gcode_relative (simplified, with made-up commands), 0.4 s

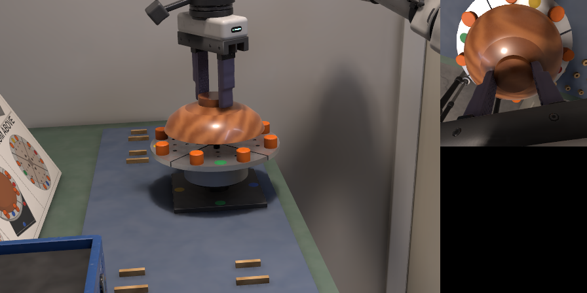R 659 -4 171, 0 0 -100, 67 -75 0, 46. Camera 589 959 446, 6 -94 -35, -100 -6 -3

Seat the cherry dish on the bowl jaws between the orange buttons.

G91 G1 X0.1 Y-2.1 Z-4.5 A0.0 B0.0 C0.0 S34.5
